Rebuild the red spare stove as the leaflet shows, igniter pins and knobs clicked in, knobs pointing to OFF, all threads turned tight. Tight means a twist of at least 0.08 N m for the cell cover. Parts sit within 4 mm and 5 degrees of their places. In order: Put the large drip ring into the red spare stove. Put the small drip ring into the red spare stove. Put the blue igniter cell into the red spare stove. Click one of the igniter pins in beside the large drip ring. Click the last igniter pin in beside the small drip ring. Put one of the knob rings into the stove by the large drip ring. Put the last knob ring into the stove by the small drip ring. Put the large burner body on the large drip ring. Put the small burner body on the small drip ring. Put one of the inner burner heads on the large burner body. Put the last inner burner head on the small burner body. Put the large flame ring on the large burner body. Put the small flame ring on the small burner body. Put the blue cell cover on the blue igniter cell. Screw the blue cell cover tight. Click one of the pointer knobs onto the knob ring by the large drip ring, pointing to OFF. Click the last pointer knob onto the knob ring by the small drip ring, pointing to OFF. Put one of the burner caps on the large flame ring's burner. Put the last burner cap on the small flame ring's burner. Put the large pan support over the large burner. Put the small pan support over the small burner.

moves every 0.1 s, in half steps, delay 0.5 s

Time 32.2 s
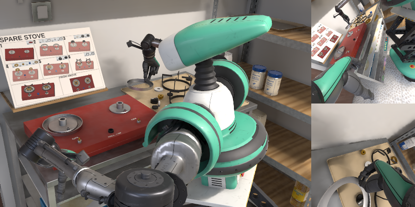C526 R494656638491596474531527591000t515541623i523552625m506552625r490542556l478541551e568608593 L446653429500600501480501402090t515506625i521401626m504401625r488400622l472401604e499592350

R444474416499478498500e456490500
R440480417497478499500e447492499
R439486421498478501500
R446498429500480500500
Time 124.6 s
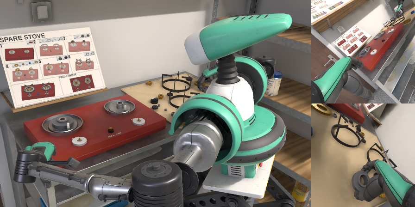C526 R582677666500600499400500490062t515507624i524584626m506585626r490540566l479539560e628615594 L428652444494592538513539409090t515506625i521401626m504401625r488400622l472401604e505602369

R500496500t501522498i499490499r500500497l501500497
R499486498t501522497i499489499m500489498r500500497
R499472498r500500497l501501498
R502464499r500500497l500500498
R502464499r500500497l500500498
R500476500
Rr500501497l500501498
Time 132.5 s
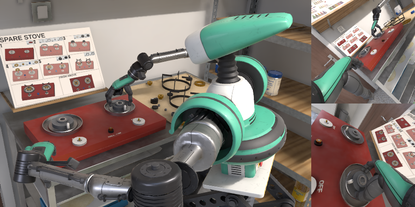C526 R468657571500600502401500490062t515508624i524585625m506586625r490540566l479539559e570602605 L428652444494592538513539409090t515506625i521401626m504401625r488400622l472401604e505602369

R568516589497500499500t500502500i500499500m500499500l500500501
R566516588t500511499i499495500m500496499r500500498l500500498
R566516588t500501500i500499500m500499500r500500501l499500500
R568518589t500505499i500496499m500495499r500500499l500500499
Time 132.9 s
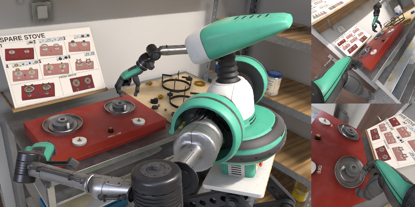C526 R478652584500600502401500490047t515517624i524578625m506579625r490540565l479539559e582601607 L428652444494592539513539409090t515506625i521401626m504401625r488400622l472401604e505602369

R568518589t500495500i500502500m500501500r500500501l500500501
R566520588r500500501
R564526582t500496501
R554534571
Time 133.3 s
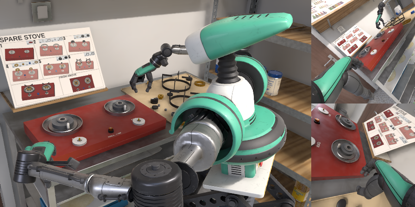C526 R493655603500600500401500490035t515524624i523573625m506574625r490540565l479539559e599606606 L428652444494592539513539409090t515506625i521401626m504401625r488400622l472401604e505602369

R540540556
R524540532
R511534513
R503518503
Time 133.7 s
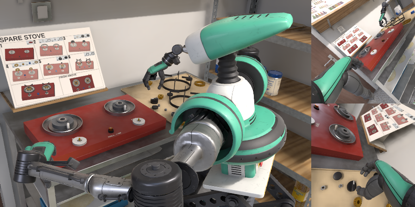C526 R507659623500600500401500490039t515520624i523574625m506574625r490540566l478539559e610608603 L428652444494592539513539409090t515506625i521401626m504401625r488400622l472401604e505602369

R501506502
hold
hold
R500512500
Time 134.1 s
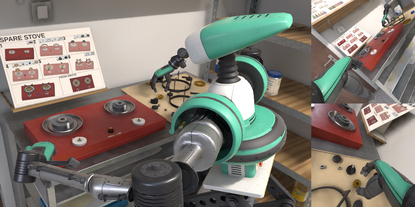C526 R515668632500600500401500489040t515519624i523574625m506574625r490540566l478539559e613609602 L428652444494592538513539409090t515506625i521401626m504401625r488400622l472401604e505602369

R501526502
R503528501
R502524499
R500512500
hold
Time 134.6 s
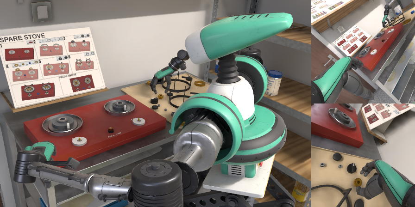C526 R515669633500600500401500489040t515519624i523574625m506574625r490540566l478539559e613609602 L428652444494592538513539409090t515506625i521401626m504401625r488400622l472401604e505602369

hold
R499500498t500504500i500498500m500498500
Rt500506500i500495500m500496500
hold
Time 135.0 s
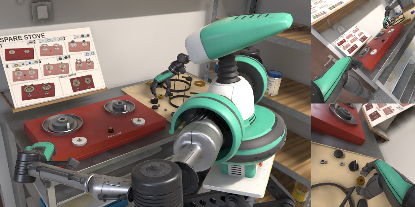C526 R515675633500600500401500490040t515519624i523574625m506574625r490540566l478539559e612610602 L428652444494592538513539409090t515506625i521401626m504401625r488400622l472401604e505602369

Rt500505500i500495500m500496501
Rt500504500i500495500m500496501
Rt500499500i500495500m500495500
Ri500495500m500494500
Rt500501500i500499500m500499500
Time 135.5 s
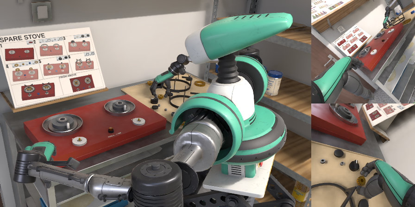C526 R515676633500600500401500489035t515523624i523572625m506572625r490540566l478539559e612610602 L428652444494592538513539409090t515506625i521401626m504401625r488400622l472401604e505602369

Rt500509498i500499499m500499499r500500499
Rt501515497i500498499m500498498r500500497l501500497
R500496500t501511498i500496499
R500486500t501510498i499494499m500494498r500500497
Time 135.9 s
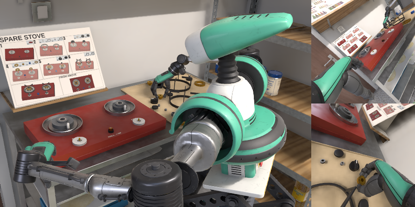C526 R515675633500600500401500489026t515526625i523566626m506567626r490540566l478539559e612610602 L428652444494592538513539409090t515506625i521401626m504401625r488400622l472401604e505602369

R500472500t501510497i499493498m500493498r500500497l501501497
R502464499t501512497i499492498m500492498
R502466499r500500497
R500478500t501513497r500501497l500500498
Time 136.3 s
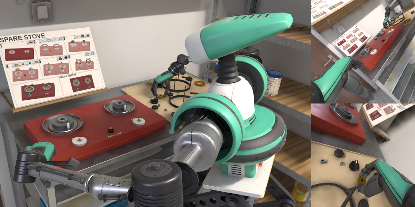C526 R515676633500600500401500489023t515528624i524565625m506567625r490540565l479539559e612610602 L428652444494592538513539409090t515506625i521401626m504401625r488400622l472401604e505602369

Rt501514496l500500498
Rr500501497l500500498
Rt502515496l500501498
R500496500r500501498
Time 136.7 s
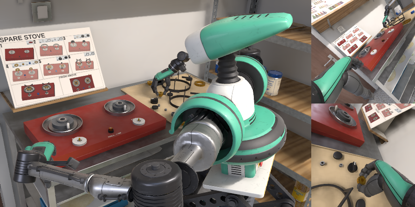C526 R515671633500600500401500489022t515528624i524564625m506566625r490540561l479540555e613609602 L428652444494592538513539409090t515506625i521401626m504401625r488400622l472401604e505602369

R493480492t502515496i499492498m499492497
R483462480500502500500t501516496r499502499l500501500
R466456461
R448460446500502500500
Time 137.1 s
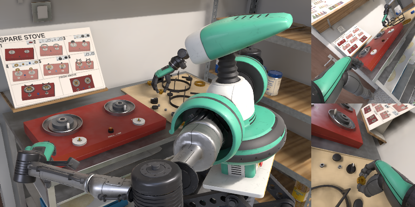C526 R515668633500600500401500489022t515528624i524564625m507566626r490541558l479540552e613609602 L428652444494592538513539409090t515506625i521401626m504401625r488400622l472401604e505602369

R435468433t502517495i498492497m500492497
R429474427500502500500
R427478423
R427480421499502503500
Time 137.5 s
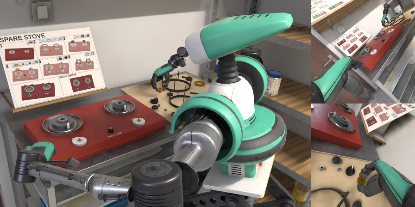C526 R513664631500600500400500490022t516528624i524564625m506566626r490542556l478541551e613609602 L428652444494592538513539409090t515506625i521401626m504401625r488400622l472401604e505602369

R427480421499504503500e436488511
R427480421
R427480423500502500500
R427482423500502500500
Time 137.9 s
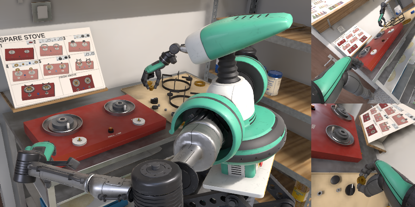C526 R500657617501600500400501492022t516528624i524564625m506566625r490543556l478542551e606608604 L428652444494592538513539409090t515506625i521401626m504401625r488400622l472401604e505602369

R426480424
R427480423501504502500e418480490
R427482423
R427480423501502502500
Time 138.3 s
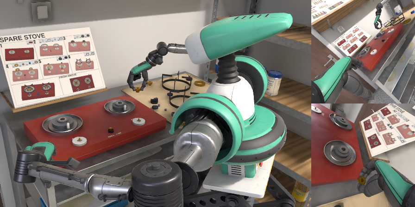C526 R484653600500600500400500494022t516528624i524564625m506566625r490543556l478542551e592606607 L428652444494592538513539409090t515506625i521401626m504401625r488400622l472401604e505602369

R427482421500502500500
R427480423500504500500
R427478423e418478456
R427478423501502502500t500517495
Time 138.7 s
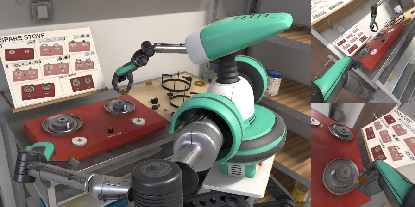C526 R468649584500600500400500496022t516528624i524564625m506566625r490543556l478542551e574603606 L428652444494592538513539409090t515506625i521401626m504401625r488400622l472401604e505602369

R427478423501502502500
R427482423
R427484423501504502500
R427488423e430488418
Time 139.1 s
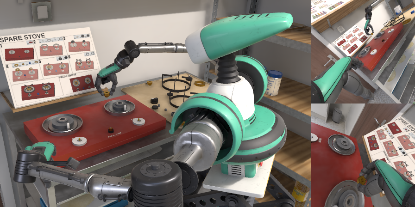C526 R452645567500600500400500498022t516528624i524564625m506566625r490543556l478542551e554600599 L428652444494592538513539409090t515506625i521401626m504401625r488400622l472401604e505602369

R428498425501502502500
R432510430501502502500
R446530447
R463544466501502502500
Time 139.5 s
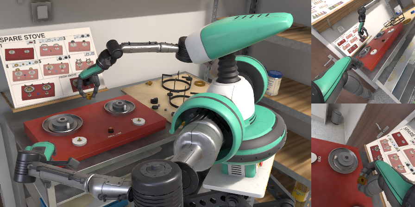C526 R435640550500600501400500499022t515528624i523564625m506566626r490543556l478542551e537597586 L428652444494592538513539409090t515506625i521401626m504401625r488400622l472401604e505601369

R480544486
R493534498
R501520502
hold
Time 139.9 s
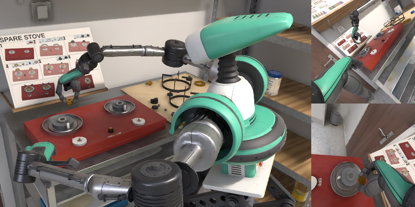C526 R420640533501600501400501501022t515528624i523564625m506566626r490543556l478542551e522597567 L428652444494592538513539409090t515506625i521401626m504401625r488400622l472401604e505601369

hold
R500498500
hold
R501502502
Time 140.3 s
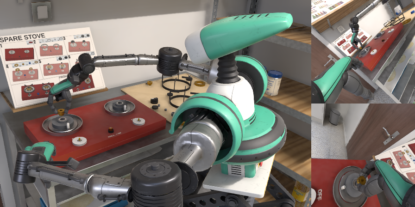C526 R414649529500600501400500502022t515528624i523564625m506566626r490543556l478542551e518602559 L428652444494592538513539409090t515506625i521401626m504401625r488400622l472401604e505602369

R503506503503500501500
R503508501
R502508499
R500510500
R501510502
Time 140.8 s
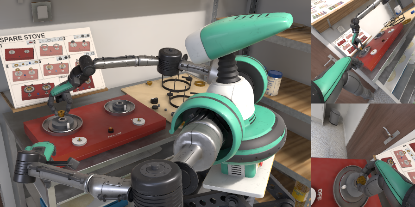C526 R414650529500600501400500502022t515528624i523564625m506566626r490543556l478542551e518602560 L428652444494592538513539409090t515506625i521401626m504401625r488400622l472401604e505602369

R501510502
R500508500t502517495
R502504499
hold
